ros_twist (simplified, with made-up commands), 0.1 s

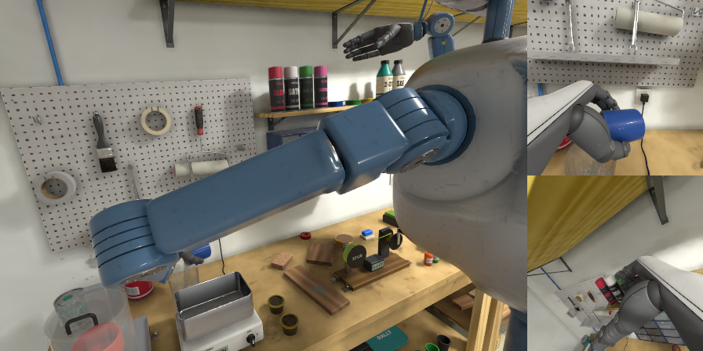R 577 -216 1851, 15 92 -35, 98 -10 16, 136, tips 21 -15 175, 30 148 177, 6 149 178, -18 150 173, -40 147 146. L 778 491 1110, 39 -62 -68, -92 -18 -36, 69, tips 22 -19 177, 34 -109 178, 9 -108 178, -14 -61 79, -31 -59 72. Camera -216 677 1677, 85 -45 -27, -49 -87 -7

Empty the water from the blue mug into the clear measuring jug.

right_twist: {linear: {x: 0.000, y: 0.000, z: 0.000}, angular: {x: 0.00, y: 0.00, z: 0.00}}
right_gripper: {position: 0.136}
right_thumb: {thumb_x: 0.000, thumb_y: 0.000, thumb_z: 0.000}
right_index: {index_x: 0.000, index_y: 0.000, index_z: 0.000}
right_middle: {middle_x: 0.000, middle_y: 0.000, middle_z: 0.000}
right_ring: {ring_x: 0.000, ring_y: 0.000, ring_z: 0.000}
right_little: {little_x: 0.000, little_y: 0.000, little_z: 0.000}
left_twist: {linear: {x: 0.002, y: 0.034, z: 0.017}, angular: {x: -0.50, y: -0.17, z: 0.23}}
left_gripper: {position: 0.054}
left_thumb: {thumb_x: 0.000, thumb_y: 0.000, thumb_z: 0.000}
left_index: {index_x: 0.000, index_y: 0.000, index_z: 0.000}
left_middle: {middle_x: 0.000, middle_y: 0.000, middle_z: 0.000}
left_ring: {ring_x: 0.000, ring_y: 0.000, ring_z: 0.000}
left_little: {little_x: 0.000, little_y: 0.000, little_z: 0.000}
